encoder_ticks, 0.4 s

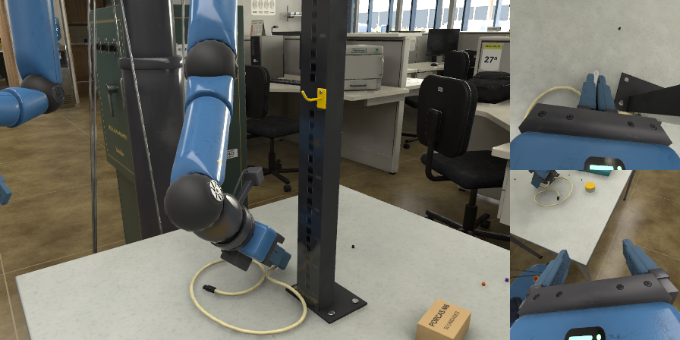R joints 15 -5 105 52 -83 96, 488 -142 144, 42 70 -58, 90 -41 16, 94. L joints 1 31 38 -32 -104 -42, 463 341 28, -53 51 -68, 68 73 1, 7. Torso joints 715. Base. Camera 1086 327 391, -95 -4 -32, -3 100 -2
2217,1992,3241,2644,1105,3145,94,2063,2399,2485,1679,859,1566,7,715,0,0,2048

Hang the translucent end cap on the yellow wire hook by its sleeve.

2216,1992,3240,2643,1106,3145,94,1987,2357,2604,1565,822,1441,0,715,0,0,2048
